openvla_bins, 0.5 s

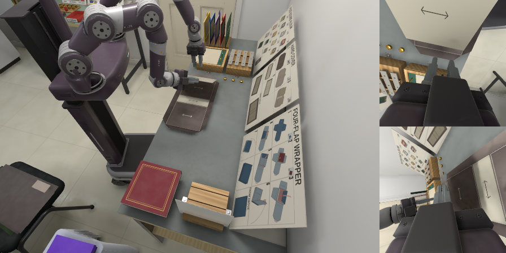R 30 -242 1018, 80 -12 59, -13 93 35, 1. L 47 -365 1141, 12 63 77, -95 -15 27, 28. Base. Camera 1604, -3 -61 -79

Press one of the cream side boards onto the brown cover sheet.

131 128 156 133 129 128 0 128 128 128 128 128 128 76 128 128 128
